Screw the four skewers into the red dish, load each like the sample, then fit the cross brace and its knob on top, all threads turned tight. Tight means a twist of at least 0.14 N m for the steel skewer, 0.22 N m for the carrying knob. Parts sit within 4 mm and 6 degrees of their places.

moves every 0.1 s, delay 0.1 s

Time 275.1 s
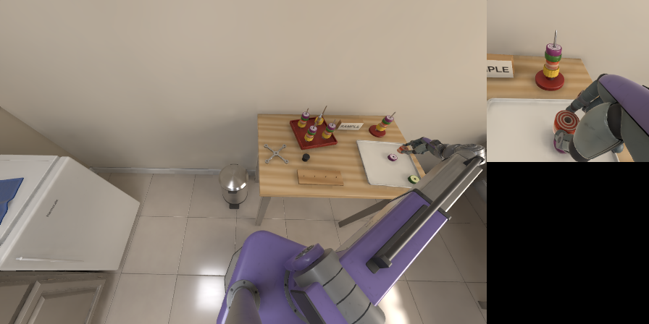C559 R688670378463590521550500587004t515537622i515580623m507533576r492530569l483531561e677626326

R454480533500494501500
R454481532500494501500
R454481532501494500500
R454481532501493500500
R454482533501493501500
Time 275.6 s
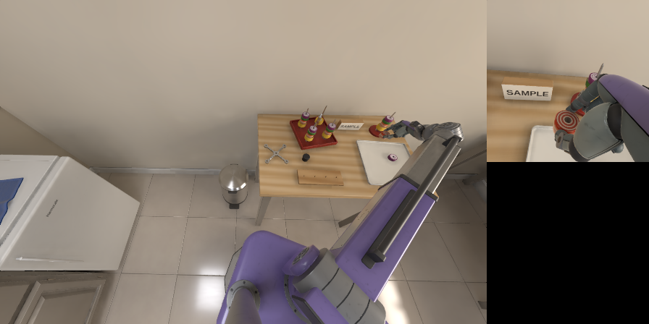C559 R666661395460590517540500592004t515537622i515580623m507533576r492530569l483531561e660618340

R454483533500493501500
R454483533500494500500
R454484532501494500500
R454485532501494500500
R454485532500494500500
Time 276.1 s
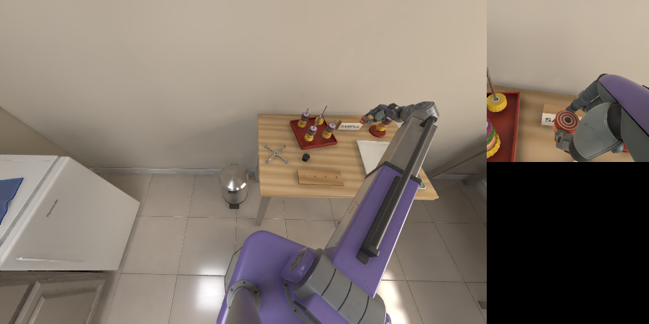C559 R645655409459590513531500595004t515537622i515580623m507533576r492530569l483531561e644612355

R454486533500494500500
R453487533501494501500
R453489533501495501500
R454490532500496501500
R458493529500496500500
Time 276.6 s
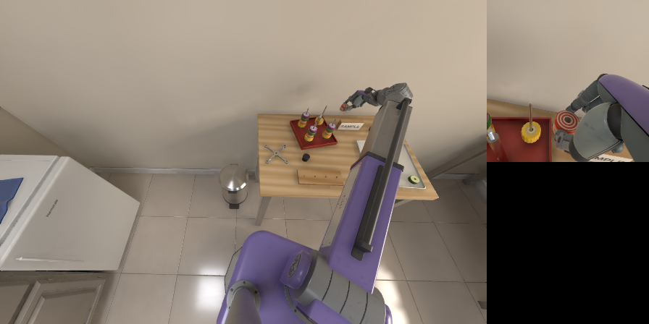C559 R620649427457590509521501598004t515537622i515580623m507533576r492530569l483531561e628607371

R464497525501497500500
R475503517501498500500
R484507510
R494506503
R498502500
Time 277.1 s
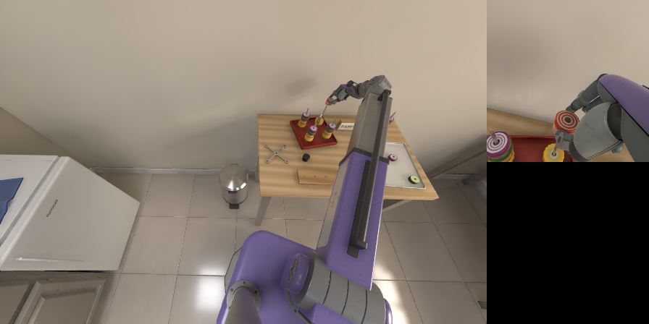C559 R610651434457590508519500598004t515537622i515580623m507533576r492530569l483531561e619608379

hold
R500499499
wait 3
R501499498
hold
R501499498
hold
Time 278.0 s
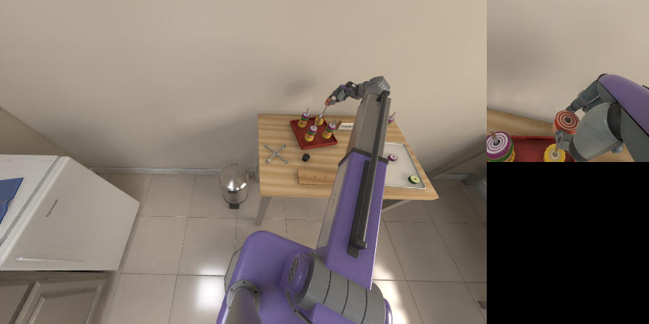C559 R611651434457590508519500598004t515537622i515580623m507533576r492530569l483531561e619609379

R500498498
hold
R500500499
R499502499
R498506499
R499510499
R500516499
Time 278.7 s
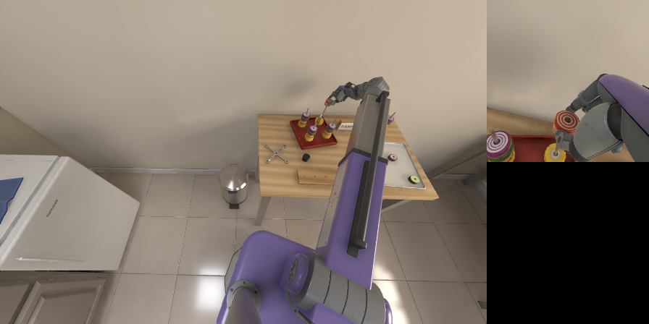C559 R610653434457590508519500598004t515537622i515580623m507533576r492530569l483531561e618611379

R500520499
R500527499
R500535499
R500539498
R500536498
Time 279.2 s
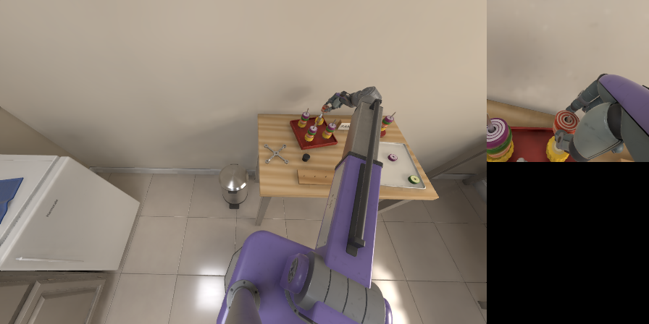C559 R610669434457590508519500598004t515537622i515580623m507533576r492530569l483531561e618624379

R500529498
R501521499
R501514499
hold
hold
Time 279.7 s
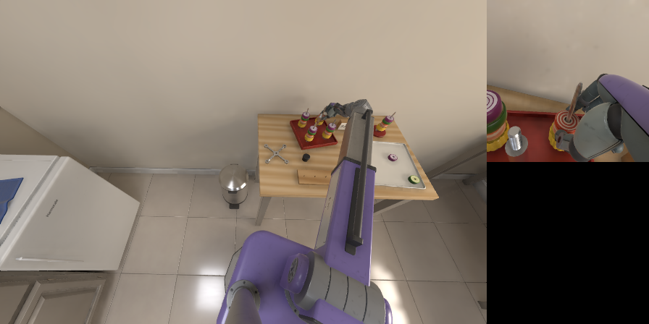C559 R610679434457590508519500598004t515538622i515580623m507533576r492530569l483531561e619633379

hold
R500498499t501503499i500497500
R500497499t500501500i500499500r500500499
Rt500499500i500501500r500499500l501500500
R500497500r499500500l499500500
R501497504t500499500i500501500r500500499l499500500
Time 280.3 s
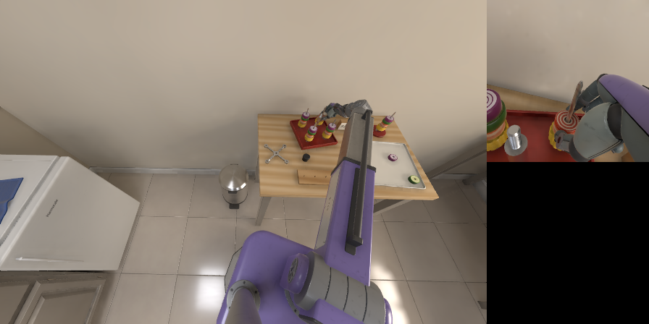C559 R610678434457590508519500598006t515536622i515582623m507533576r492529570l483530561e618632379

R502496507t500499500i500501500r500501500l500500501
R505489505t500497500i500503500l501500500
R509480499t500498499i500503500
R520473488500502500500
R531474477500503500500t501499499i500499500m500500502r500500501l500500502
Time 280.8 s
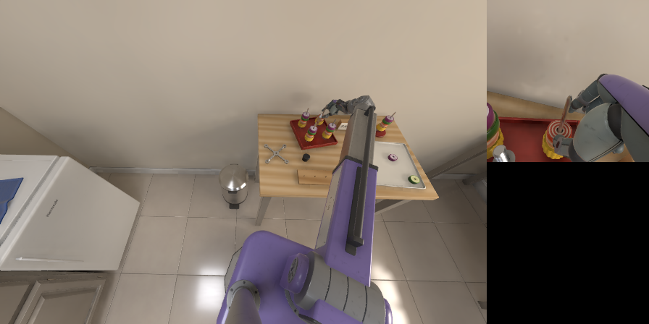C559 R614672435457590508520500598012t514532622i515585623m507533576r492530570l483530561e622627380

R541479468500504500500t501494500i500499500m500502506r499501503
R544486463500505500500t501490500m500502508l500500502
R545492460500506500500t500485500i500504499m500503507r499501503l500501502
R545495459500506500500t500488500i500503500m499502505r500501503l500501502
R544498458500506500500i500502500l500501502
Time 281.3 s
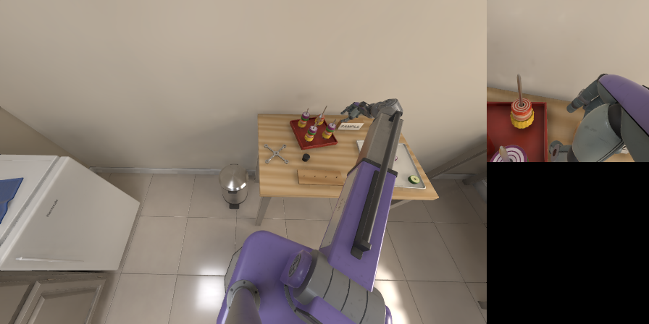C559 R637666416458590513529500596030t515516622i515587622m506536585r491531574l482531565e637621363

R544500458500507500500i500499500r500500502l500501502
R544501458500507500500i500497500r500500503l500501506
R544502458500507500500m500500501
R543504458500507500500i500498500l500501502
R543505457499508500500i500498500l500501502
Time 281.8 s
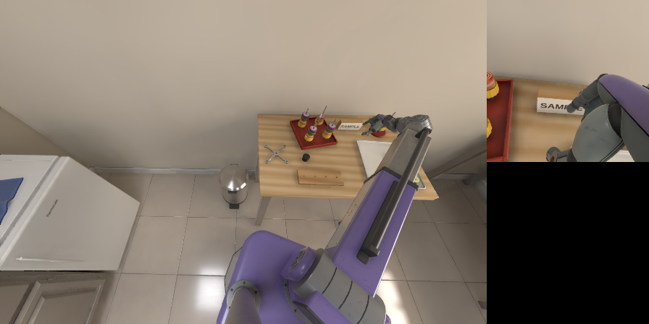C559 R659667396460590518541500591030t515514622i515584623m506536587r491532578l482532569e652622344

R543506457499508500500i500497500
R543507458500508499500
R543508458500507499500
R542508458500507500500
R542509457499507500500
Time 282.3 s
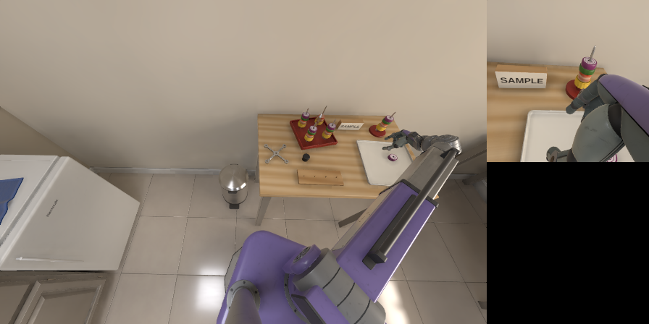C559 R678671378462590523551500586029t515514622i515581623m506536587r491532578l482533570e666626326

R541510458499507500500
R542511458500507499500
R542513458500507499500
R541514459500506500500
R539516460499505500500
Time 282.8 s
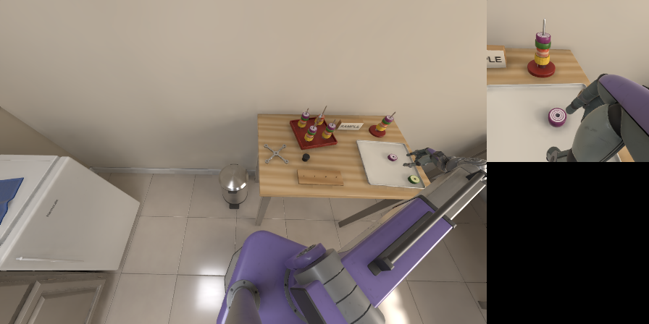C559 R701678356465590527561500579029t515514622i515581623m506536587r491532578l482533570e680631308

R536517464499505500500
R529518470500504499500
R519518480500503499500
R509516490
R503510496
